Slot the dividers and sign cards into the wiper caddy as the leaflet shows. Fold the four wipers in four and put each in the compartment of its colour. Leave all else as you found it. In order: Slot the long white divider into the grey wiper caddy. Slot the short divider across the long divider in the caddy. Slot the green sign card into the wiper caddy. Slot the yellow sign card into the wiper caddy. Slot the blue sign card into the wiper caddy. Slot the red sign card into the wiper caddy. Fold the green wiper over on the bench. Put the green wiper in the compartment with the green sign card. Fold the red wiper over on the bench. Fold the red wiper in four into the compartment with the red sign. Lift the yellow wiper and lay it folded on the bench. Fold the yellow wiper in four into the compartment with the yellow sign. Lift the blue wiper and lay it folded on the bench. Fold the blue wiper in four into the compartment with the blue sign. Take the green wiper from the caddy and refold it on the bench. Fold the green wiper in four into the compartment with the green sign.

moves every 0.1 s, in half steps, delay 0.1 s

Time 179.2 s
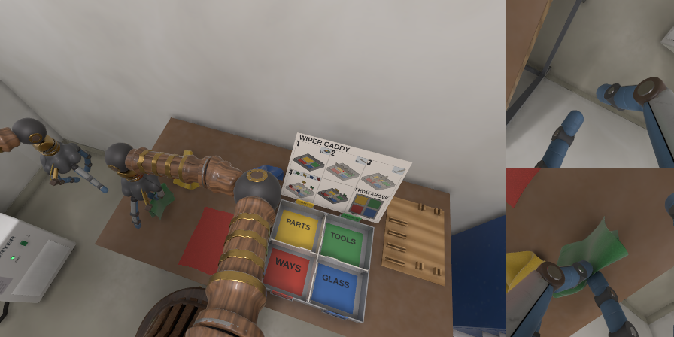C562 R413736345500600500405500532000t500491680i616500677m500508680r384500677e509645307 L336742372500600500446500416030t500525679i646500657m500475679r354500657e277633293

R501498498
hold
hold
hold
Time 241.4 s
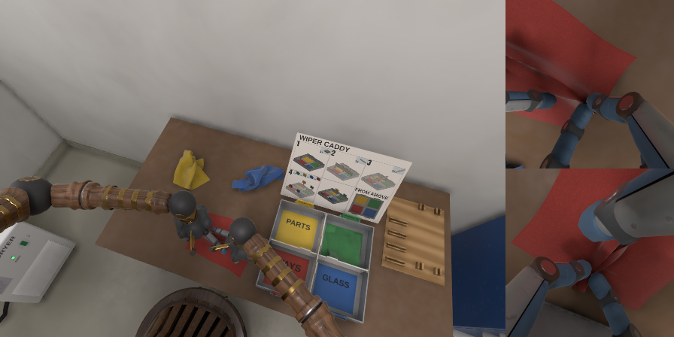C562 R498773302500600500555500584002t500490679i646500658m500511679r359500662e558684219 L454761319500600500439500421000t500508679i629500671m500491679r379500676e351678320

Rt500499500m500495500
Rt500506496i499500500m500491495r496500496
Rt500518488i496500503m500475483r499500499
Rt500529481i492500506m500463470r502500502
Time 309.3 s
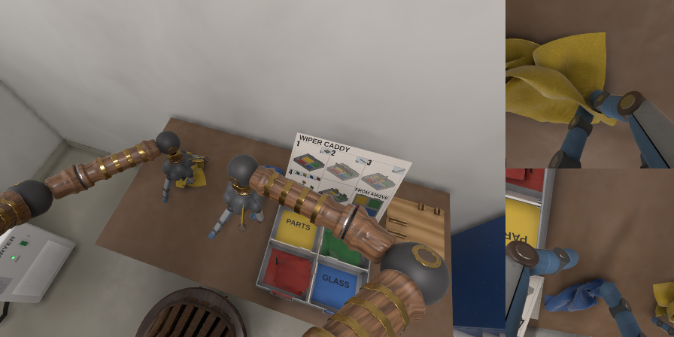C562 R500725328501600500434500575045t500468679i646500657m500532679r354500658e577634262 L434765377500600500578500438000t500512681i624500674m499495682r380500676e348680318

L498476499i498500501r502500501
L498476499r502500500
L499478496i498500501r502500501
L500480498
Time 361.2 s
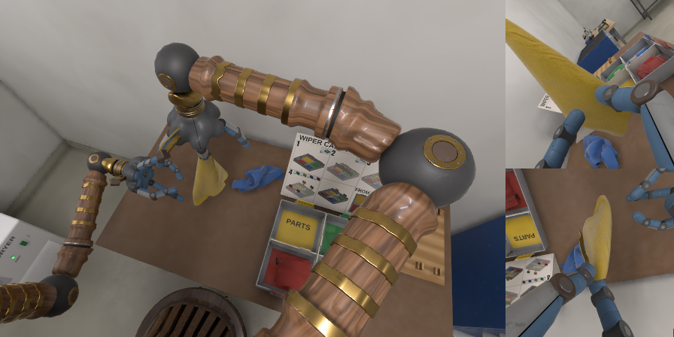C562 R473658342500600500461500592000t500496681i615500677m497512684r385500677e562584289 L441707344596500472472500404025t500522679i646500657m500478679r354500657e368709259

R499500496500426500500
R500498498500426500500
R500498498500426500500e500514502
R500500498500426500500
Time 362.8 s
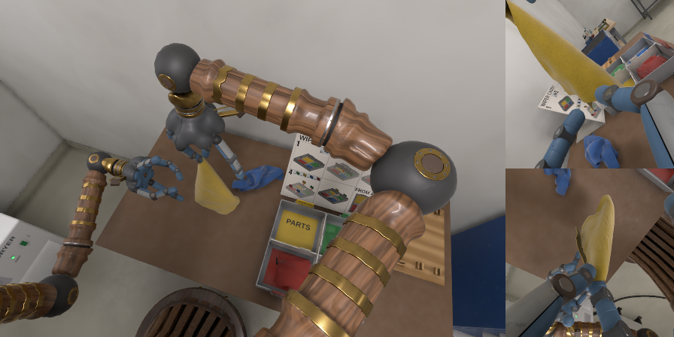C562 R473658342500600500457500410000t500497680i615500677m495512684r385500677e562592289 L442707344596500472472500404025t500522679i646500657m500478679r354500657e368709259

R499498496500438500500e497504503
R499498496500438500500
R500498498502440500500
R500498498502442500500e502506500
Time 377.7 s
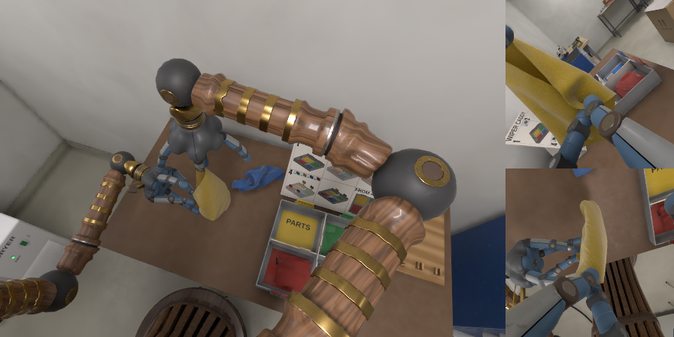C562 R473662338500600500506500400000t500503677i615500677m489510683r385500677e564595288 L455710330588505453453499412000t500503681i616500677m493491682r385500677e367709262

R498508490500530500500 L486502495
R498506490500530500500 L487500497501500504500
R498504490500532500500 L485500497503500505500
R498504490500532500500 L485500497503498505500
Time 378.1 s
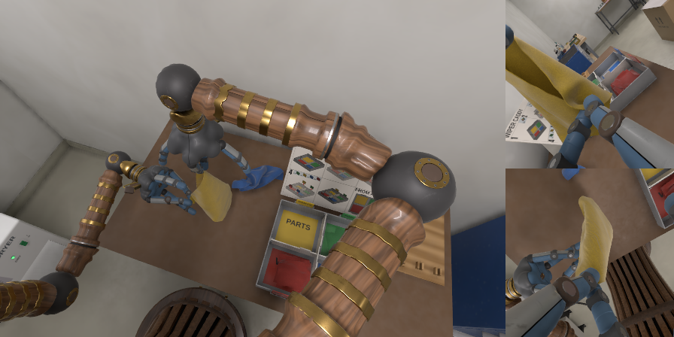C562 R473664336500600500482500402000t500503677i615500677m488510683r385500677e564597288 L452710330588508454453499412000t500502680i616500677m492492682r385500677e368709260

R500506490500532500500 L485500499501498506500
R500506490500534500500 L485500499501500506500
R498506490500534500500e500502502 L485500499501500506500
R498508490500534500500e500500500 L486498501503500505500
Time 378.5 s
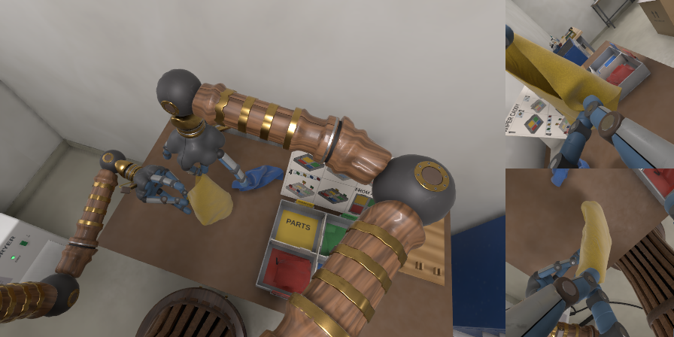C562 R473665335500600500457500410000t500503677i615500677m488510683r385500677e565598287 L449711330588513455455497411000t500503680i616500677m492492682r385500677e369709259

R500508490500534500500e502502500 L484498502504498507500
R500506490500534500500 L484500502502498508500
R500506490500534500500 L486498501502498508500
R500506490500536500500 L486498503502498508500
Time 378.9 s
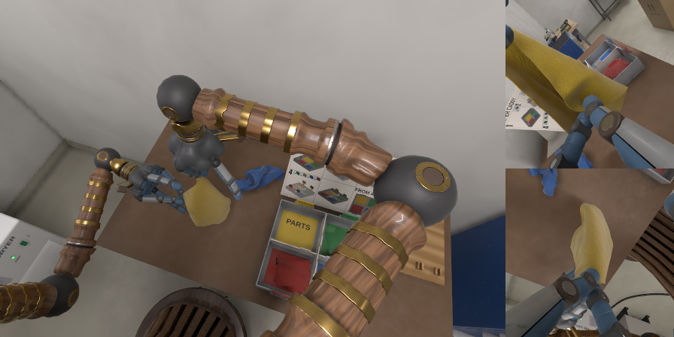C562 R473667333500600500434500424000t500503677i615500677m488510683r385500677e566598287 L446711331588519456456496410000t500503680i616500677m491492682r385500677e369709259

R499506488500536500500 L486498503504500507500
R497506488500536500500 L486498503504500509500
R498508490500536500500e500498500 L486498503502498510500
R498508490500536498500e502500500 L488498503502498510500
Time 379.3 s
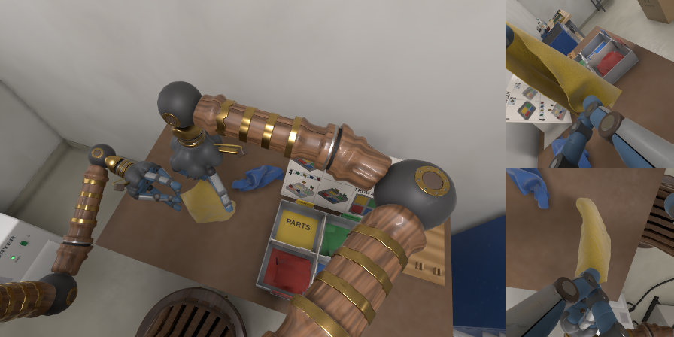C562 R473669331500600500416500446000t500503677i615500677m488510683r385500677e566599286 L443711333587526458458495410000t500502680i616500677m490492681r385500677e367709260

R497506488500536500500e498508500 L488496503504498509500
R497508488500536500500e503510497 L488496503504498509500
R500508490500536500500e503508497 L488496503502498510500
R500506490500536500500e503506497 L489496505502498510500
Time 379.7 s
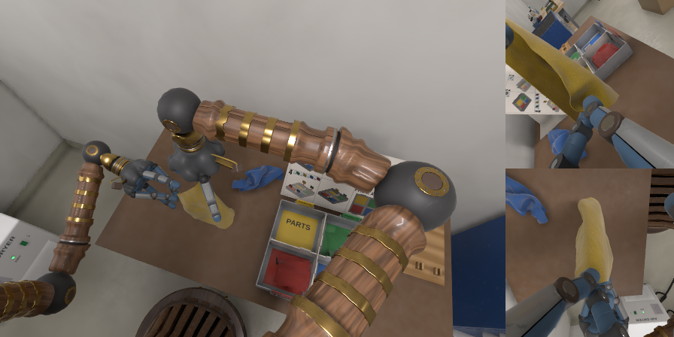C562 R472671329500600500404500472000t500503677i615500677m488510683r385500677e567600286 L440711334585533460459494409000t500502680i616500677m490493681r385500677e366709261

R499508488500536500500e501510498 L489496505504498509500
R497508488500536500500e503506497 L490496502504498509500
R497508488500536500500 L490496502505498511500m510547462
R499506488500536500500 L490494500503498512500
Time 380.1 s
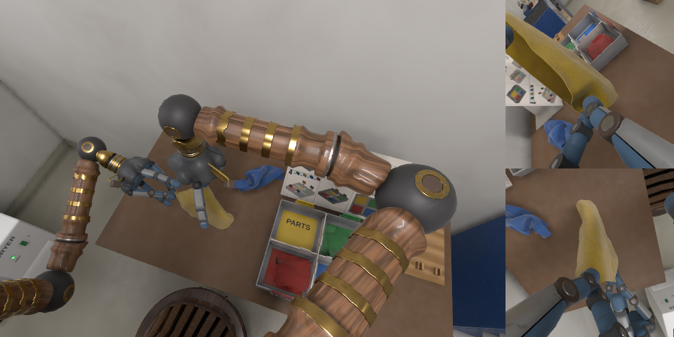C562 R472673327500600500400500501000t500504677i615500677m488510683r385500677e567602285 L438711336583541462461494408000t500502680i616500677m490493681r385500677e364709262

R499506488500536500500 L490494500503498512500
R499508488500534500500 L492494500505498511500
R500508490500534500500 L492494500505496511500
R500508490500534500500 L491494498505496511500
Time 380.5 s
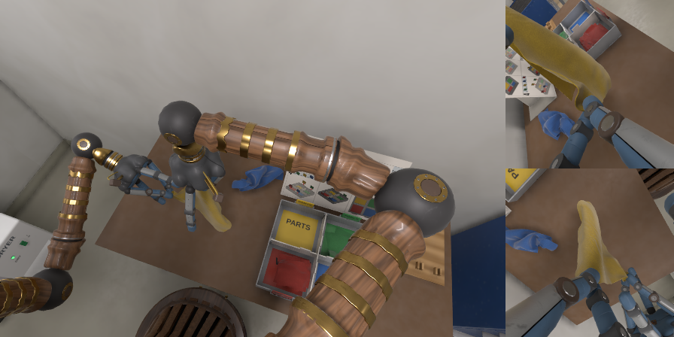C562 R472675325500600500404500528000t500504677i615500677m488510683r385500677e568604284 L436710336580550465464493407000t500502680i616500677m489493681r385500677e364709263

R497508488500534500500e498504500 L489494496505498511500
R497508488500534500500 L488494494505498513500
R499508488500534500500 L488494494503498514500
R500504490500524500500 L493496496502498508500
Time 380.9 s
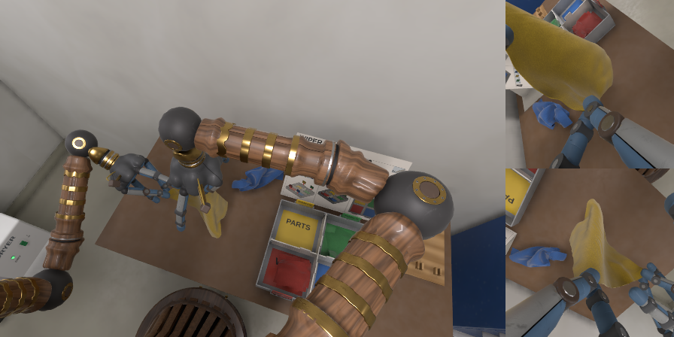C562 R472677323500600500415500553000t500504677i615500677m488510683r385500677e568606284 L433709336575558468467492406000t500502680i616500677m489494681r385500677e363708263

hold
R500500498
hold
hold
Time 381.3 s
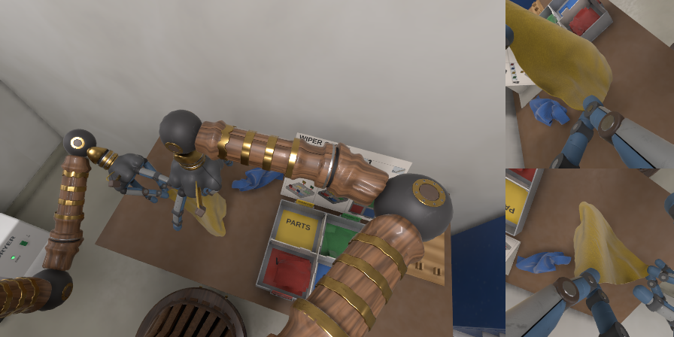C562 R472678323500600500417500556000t500504677i615500677m488510683r385500677e568606284 L433709336575559469467492406000t500502680i616500677m489494681r385500677e363708263

L499498496
hold
R501498496
hold
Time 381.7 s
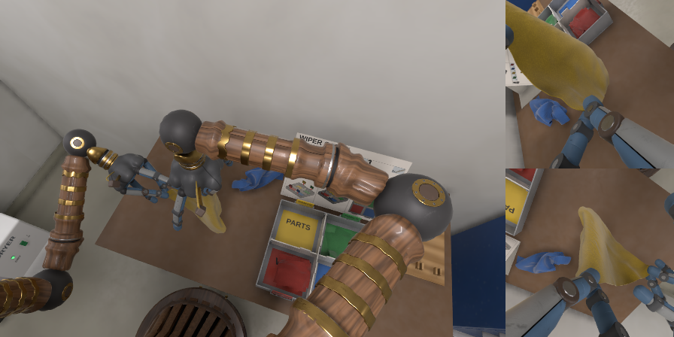C562 R472678323500600500417500556000t500504677i615500677m488510683r385500677e568606283 L433709336575559469467492406000t500502680i616500677m489494681r385500677e364708263

hold
hold
hold
hold
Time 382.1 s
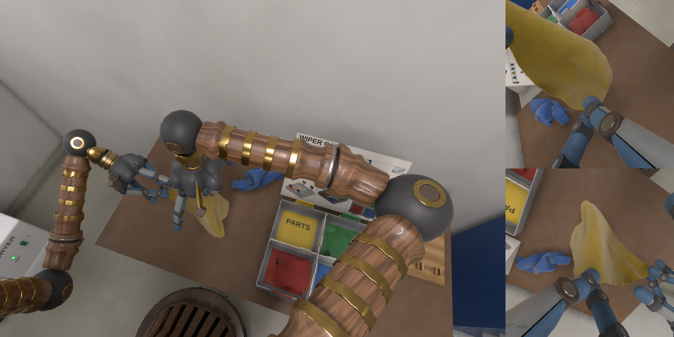C562 R472678323500600500417500556000t500504677i615500677m488510683r385500677e568606283 L433709336575559469467492406000t500502680i616500677m489494681r385500677e364708263

hold
R499502494500516500500 L495496495501498506500e483498508
R498506490500530500500 L492494492505498511500e476496510
R499508488500532500500 L489492490505498513500e474496510
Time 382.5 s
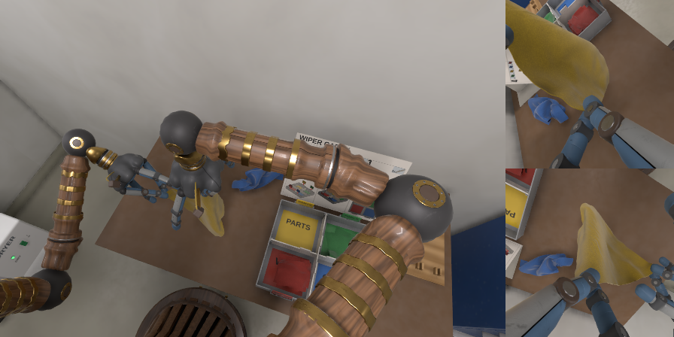C562 R472679322500600500424500565000t500504677i615500677m488510683r385500677e568607283 L432708335572563471468492405000t500502680i616500677m489494681r385500677e362708263

R499508488500532500500 L491492490503498514500e472494511
R499508488500532500500 L492494492503498514500e468494514
R497508488500530500500 L490494492505498513500e470494513
R498508490500528500500 L489492490505496513500e470494513
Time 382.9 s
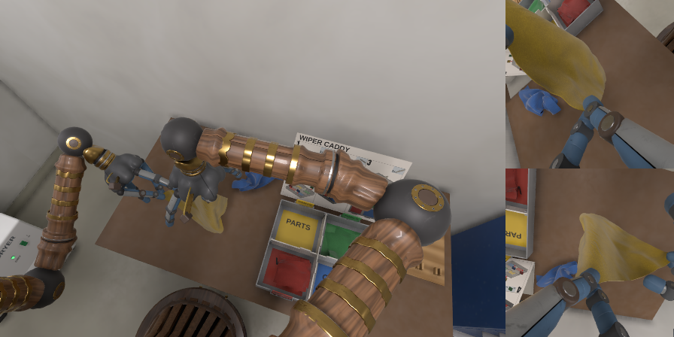C562 R472681320500600500442500581000t500504677i615500677m488510683r385500677e569610282 L430707334566571474471492405000t500502680i616500677m489494681r385500677e357707264

R500508490500528498500 L491492490505496513500e470492513
R499508488500528498500 L491492490505498513500e471492515
R499506488500528500500 L492492492503498514500e470490519
R499506488500526500500 L494492491503498512500e468490522
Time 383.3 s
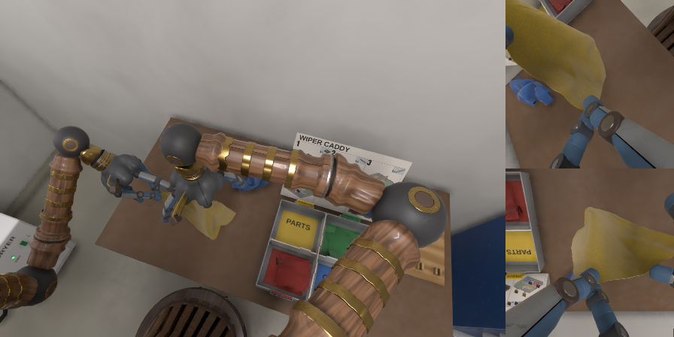C562 R472683318500600499461501592000t500504677i615500677m488510683r385500677e569612282 L428706333558578478475492404000t500502680i616500677m489494681r385500677e351706267

R499508488500526500500 L493494489505498511500e468490520
R500508490500526500500 L491494490505496513500e470490521
R500508490500524500500 L492492492505496513500e471486525
R497508488500522500500 L494492491503498512500e471484527
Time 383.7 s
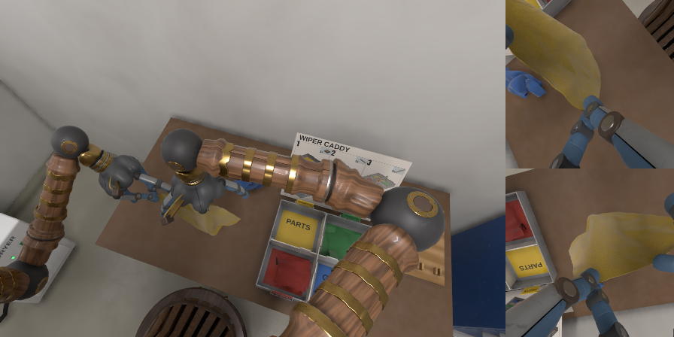C562 R472684316500600499478501598000t500504677i615500677m488510683r385500677e569614281 L426705331552584482478492403000t500502680i616500677m489494681r385500677e346705269

R497506488500522500500 L495492489503498512500e472484529
R500506490502520500500 L495492489505498511500e472484529
R500508490502520500500 L494492491505498511500e472482531
R499508488500518500500 L496492491505498511500e473480533
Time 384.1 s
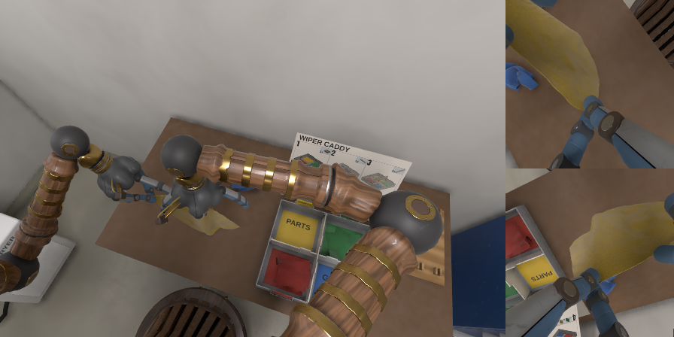C562 R472686314500600500496500600000t500504677i615500677m488510683r385500677e570617280 L425703330543589485480493402000t500502680i616500677m489494681r385500677e338701276

R499508488500516500500 L496492491505498511500e475478535
R500506490500514500500 L496492491503498512500e476478537
R498506490500510500500 L496492491503498512500e478476538
R498506490 L496494491505496511500e478476538
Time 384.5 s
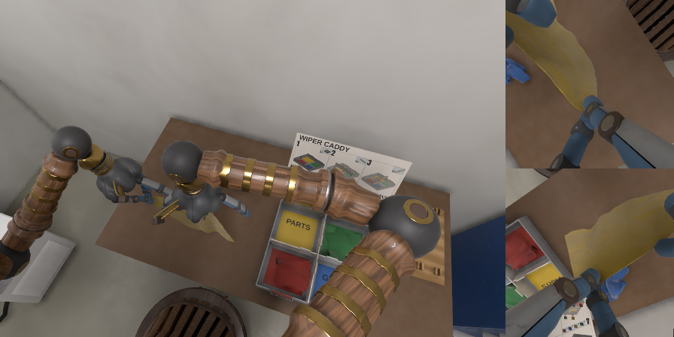C562 R472688312500600500507500600000t500504677i615500677m488510683r385500677e570619279 L424702328534593488483494402000t500502680i616500677m489494681r385500677e333696283

R500506490 L498494490505496511500e478476538
R500506490 L498492490503498512500e483474541
R500506490 L498492490502498510500e485472541
R500508490 L498494490504498509500e484472539
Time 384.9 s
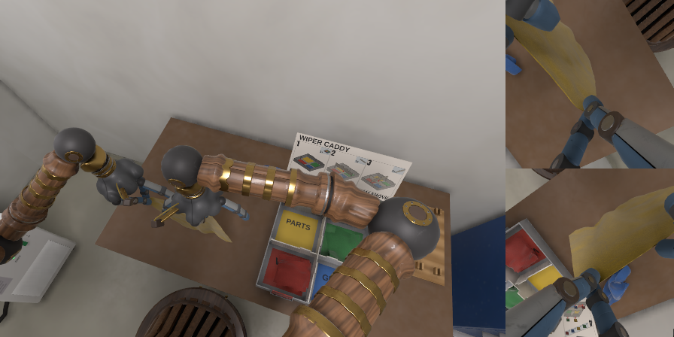C562 R472690311500600500507500600000t500504677i615500677m488510683r385500677e570620279 L423701327526596492486495401000t500502680i616500677m489494681r385500677e328690291

R500508490 L496494491504498509500e488472538
R500506490 L498492490502498510500e489470542
R500504490 L498494490502498510500e491470541
R500506490 L498496492502498510500e493472539
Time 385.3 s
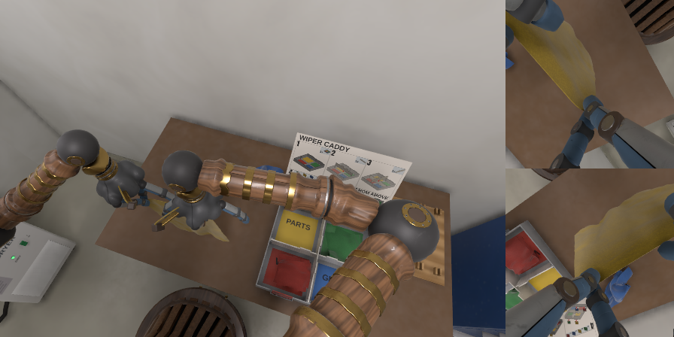C562 R471692309500600500507500600000t500504677i615500677m488510683r385500677e570621278 L422700325518598494488497401000t500502680i616500677m489494681r385500677e325684299

R500506490 L498494492502498508500e496472536
R500504490 L498494492504500507500e496472536
R500504490 L498494490504500507500e498472535
R500506490 L500494490502498508500e500472535
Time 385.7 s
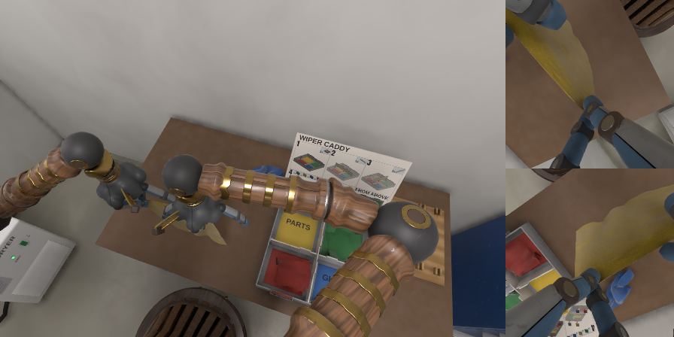C562 R471693307500600500507500600000t500504677i615500677m488510683r385500677e571622277 L422699324512599497489498401000t500502680i616500677m489494681r385500677e324678307

R500506492 L500496492502498508500e501472533
R500506492500502500500 L500496492502498508500e503476530
R500504492 L498496492501498506500e504478526
R500504492 L498496492501500506500e502478524
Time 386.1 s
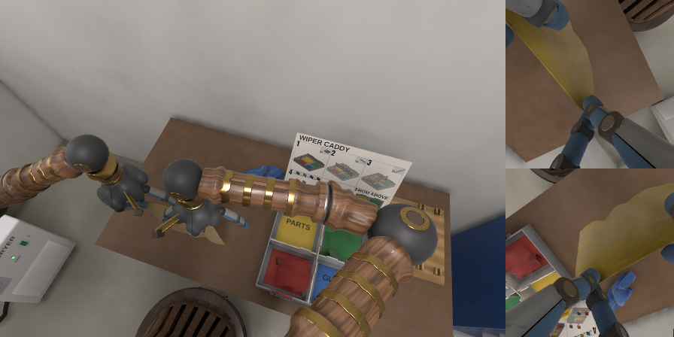C562 R471695306500600500508500600000t500504677i615500677m488510683r385500677e571623277 L422698322506600498491499400000t500502680i616500677m489494681r385500677e324673313

R500504492 L498496492503500505500e502478524
R500504492 L500496492503498503500e502478524
R500504492 L500496492501498504500e502476526
R500504492 L499498494501500504500e502474524
